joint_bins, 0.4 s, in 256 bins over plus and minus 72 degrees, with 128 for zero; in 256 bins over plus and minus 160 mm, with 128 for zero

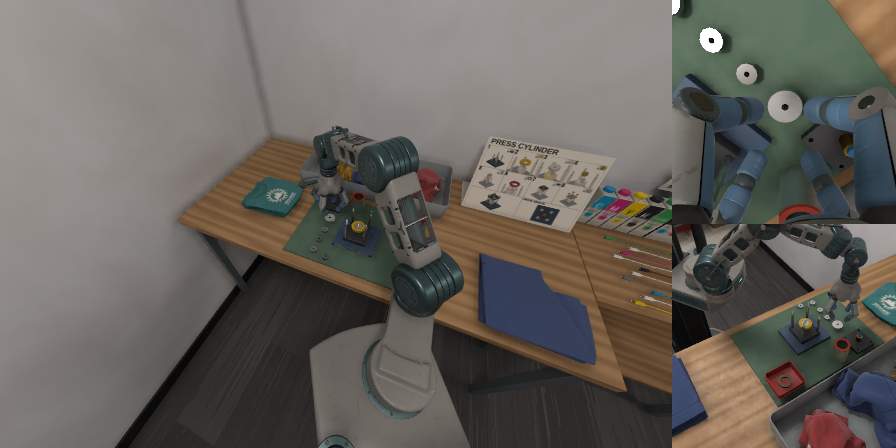R joints 31 -50 38 78 0 64 52, 641 61 102, -1 0 -100, 84 -55 0, 54, tips 0 -37 157, 37 0 157, 0 36 157, -36 0 158. Torso joints 584. Base. Camera 16 149 732, 64 -12 -76, -18 -98 0

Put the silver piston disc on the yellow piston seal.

129 127 130 127 128 127 129 86 128 128 128 128 128 128 128 128 128 128 128 128 128 128 128 128
